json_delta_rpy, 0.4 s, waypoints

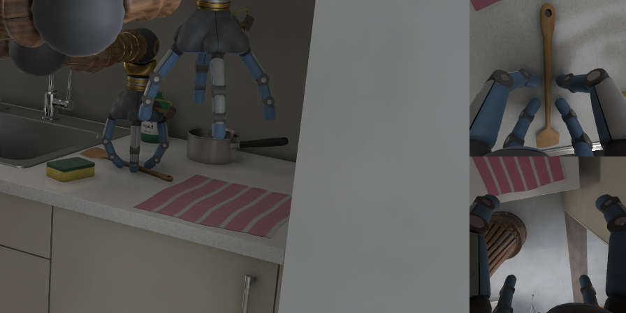R 668 -269 258, 6 5 -100, -17 -98 -6, 195, tips 0 -110 179, 109 0 179, 0 109 179, -109 0 179. L 676 242 17, 0 0 -100, -26 -97 0, 45, tips 0 33 178, 32 1 178, 0 -32 178, -32 1 178. Camera 209 -1531 535, 37 89 -26, 93 -35 10

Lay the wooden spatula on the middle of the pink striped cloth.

{"right": {"position": {"x": 0.3, "y": 0.0, "z": 0.1}, "rotation": {"roll": -0.1, "pitch": 0.0, "yaw": 0.0}}, "left": {"position": {"x": -0.6, "y": 0.2, "z": -5.8}, "rotation": {"roll": 0.1, "pitch": 0.0, "yaw": 0.0}, "grip": 0.17, "thumb": {"thumb_x": 0.0, "thumb_y": -6.6, "thumb_z": 0.6}, "index": {"index_x": -6.4, "index_y": -0.1, "index_z": 0.7}, "middle": {"middle_x": -0.3, "middle_y": 6.6, "middle_z": 0.9}, "ring": {"ring_x": 5.1, "ring_y": -0.1, "ring_z": 0.7}}}
